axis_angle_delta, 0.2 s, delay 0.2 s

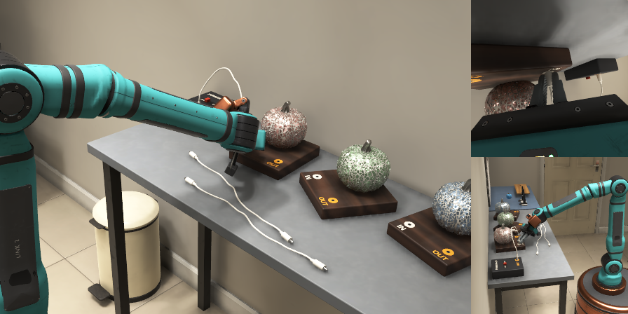R 743 -10 900, 69 47 -55, -56 83 0, 11. Camera -341 -902 1624, 67 57 -48, 66 -75 3

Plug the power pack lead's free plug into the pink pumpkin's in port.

position: 0.0 0.0 0.1; rotation: -0.22 0.98 -0.03 0.2; gripper: 2.8
